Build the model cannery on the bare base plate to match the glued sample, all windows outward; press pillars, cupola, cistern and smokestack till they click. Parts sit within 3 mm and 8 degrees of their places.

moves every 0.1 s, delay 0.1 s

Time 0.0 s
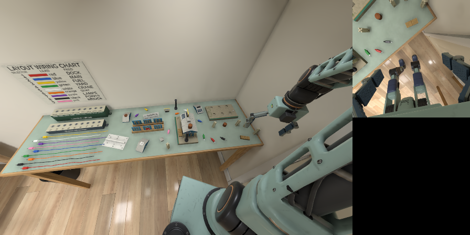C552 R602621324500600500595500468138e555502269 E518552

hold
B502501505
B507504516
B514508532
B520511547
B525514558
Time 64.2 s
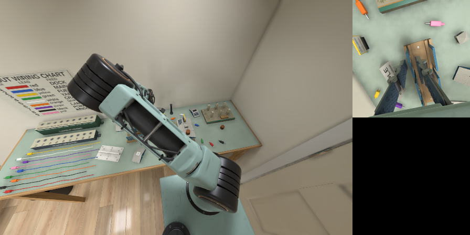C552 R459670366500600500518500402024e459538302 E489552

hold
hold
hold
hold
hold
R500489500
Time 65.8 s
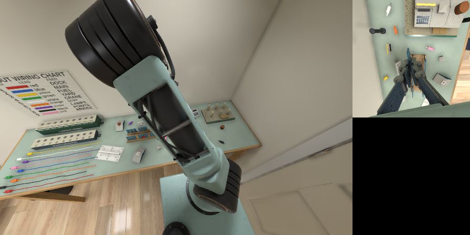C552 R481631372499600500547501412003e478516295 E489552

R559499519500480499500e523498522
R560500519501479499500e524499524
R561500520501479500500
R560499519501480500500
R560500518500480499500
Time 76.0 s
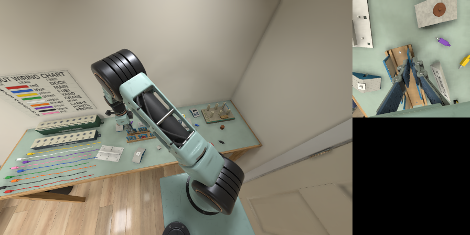C552 R421670359500600500482500598003e465539313 E489552

hold
hold
hold
R500490500
R500479500
R501471500e506485490
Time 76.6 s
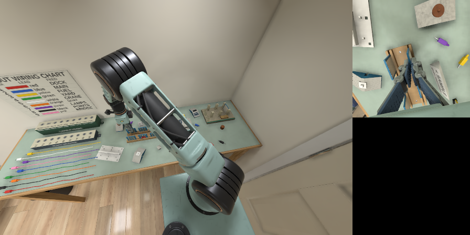C552 R421667359500600500482500598003e466538312 E489552

R503467500500501500500
R510461502500503500500
R520456507500505500500
R535463512499509500500
R548476515499513499500
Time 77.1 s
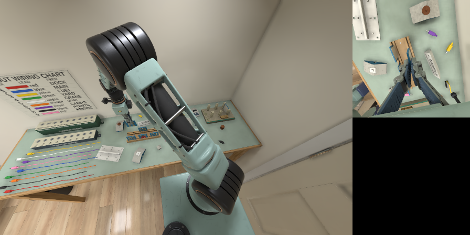C552 R428646361499600501488499599003e473526307 E489552

R556488517499517499500
R558495518499519499500
R557498518500520500500e518491502
R558498518500521499500
R559498517500521499500
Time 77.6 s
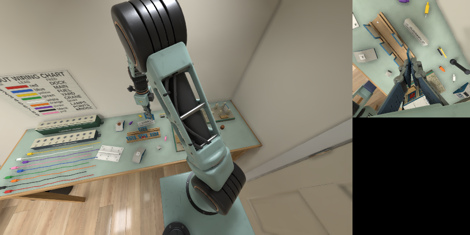C552 R459641370499600500523500597003e487517306 E489552

R559499518500521499500
R558499518500521500500
R558498518500521500500
R559498519500521499500
R559499519500521499500
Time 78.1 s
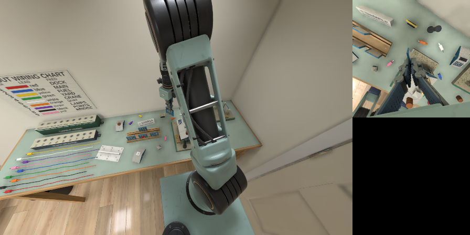C552 R492640379499600500560500580003e497514310 E489552

R558499518500520500500e513505513
R559498518500521500500
R559498518500521499500
R560499518500521499500
R559499518500521500500
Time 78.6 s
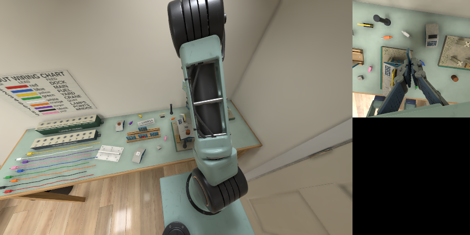C552 R524639388500600499586501551003e506517318 E489552

R559499518500520500500
R559501518501517499500
R557505518501513499500e520518522
R551511516501509500500e521521523
R540517513501505500500
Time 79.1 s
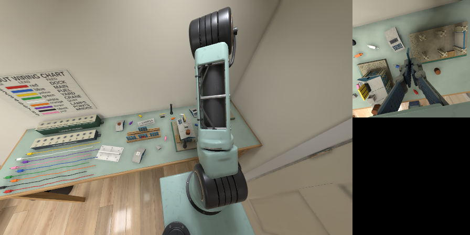C552 R556640398499600499598501521003e518525330 E489552

R524519507501503499500
R510518503
R502511501
hold
hold
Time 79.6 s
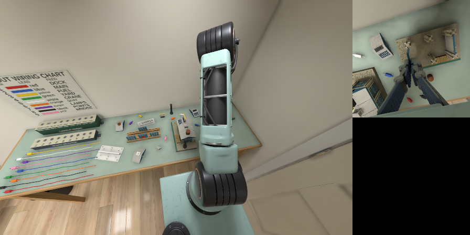C552 R565648400500600500598500518003e524533337 E489552

R500500500
R500501500
R500504500
R499506501499500500500
R499506501
